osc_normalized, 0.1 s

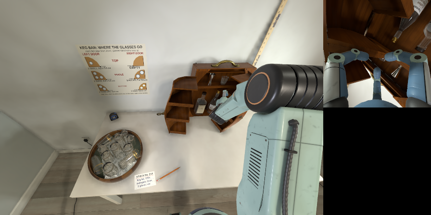R 610 -270 329, 75 -64 -17, 65 76 0, 40, tips 0 -29 133, 24 14 132, -24 14 133. Base. Head -3 43. Camera 52 203 784, 73 -4 -68, -5 -100 0

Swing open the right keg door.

[0.000, 0.000, 0.000, 0.000, 0.000, 0.000, 0.43, 0.000, 0.009, -0.002, 0.000, 0.000, 0.000, 0.000, 0.000, 0.000, 0.000, 0.000, 0.000, 0.000, 0.000]
